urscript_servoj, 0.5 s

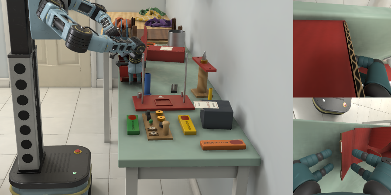R joints 59 60 -78 101 95 -62 -57, 452 -191 21, 0 44 -90, -1 90 44, 40, tips 19 -28 114, 19 28 113, -19 27 113, -19 -28 113. L joints 62 43 -94 118 25 -79 -5, 474 136 10, 56 8 -82, -4 100 7, 3, tips 19 7 108, 19 -12 105, -19 -12 107, -19 8 108. Torso joints 656. Base. Camera 327 -2090 644, 9 93 -35, 100 -9 2
servoj([1.0308, 1.0555, -1.3551, 1.7648, 1.6517, -1.0900, -1.0004]) # right
rq_move(164) # right
set_thumb([0.019, -0.028, 0.114]) # right
set_index([0.019, 0.028, 0.113]) # right
set_middle([-0.019, 0.027, 0.113]) # right
set_ring([-0.019, -0.028, 0.113]) # right
servoj([1.0751, 0.7567, -1.6320, 2.0525, 0.4438, -1.3832, -0.0863]) # left
rq_move(247) # left
set_thumb([0.019, 0.007, 0.108]) # left
set_index([0.019, -0.012, 0.105]) # left
set_middle([-0.019, -0.012, 0.107]) # left
set_ring([-0.019, 0.008, 0.108]) # left
set_torso([0.656])
set_base([0.000, 0.000, 0.0000])

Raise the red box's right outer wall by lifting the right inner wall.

servoj([1.1318, 0.9108, -1.3924, 1.8357, 1.5589, -1.1341, -0.7427]) # right
rq_move(131) # right
set_thumb([0.018, -0.035, 0.118]) # right
set_index([0.019, 0.035, 0.118]) # right
set_middle([-0.019, 0.035, 0.118]) # right
set_ring([-0.019, -0.035, 0.118]) # right
servoj([1.0540, 0.7560, -1.6582, 2.0509, 0.3573, -1.3733, -0.0483]) # left
rq_move(255) # left
set_thumb([0.019, 0.000, 0.101]) # left
set_index([0.019, -0.004, 0.100]) # left
set_middle([-0.019, 0.000, 0.098]) # left
set_ring([-0.019, -0.005, 0.097]) # left
set_torso([0.655])
set_base([0.000, 0.000, 0.0001])
